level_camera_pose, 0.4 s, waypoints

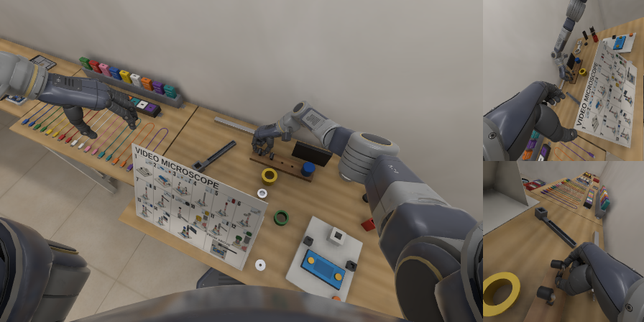R 76 733 461, -11 96 -27, -92 0 40, 7, tips 15 31 124, 15 62 125, 6 43 74, -10 40 66, -21 39 59. L -290 381 300, 0 100 0, -93 0 -36, 70, tips 15 -5 125, 21 -89 126, 4 -89 125, -12 -90 122, -27 -89 109. Base. Head 0 60. Camera 773, 0 87 49, 100 0 0
R519683365489596473408500540007t500500500i500500500m500500500r500500500l500500500 L428595325500600500407500464070t500500500i500500500m500500500r500500500l500500500 B500500500 E500500

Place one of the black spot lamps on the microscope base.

R519684365489596474408500540001t500503500i500496500r500500501l500499500 Li500501500
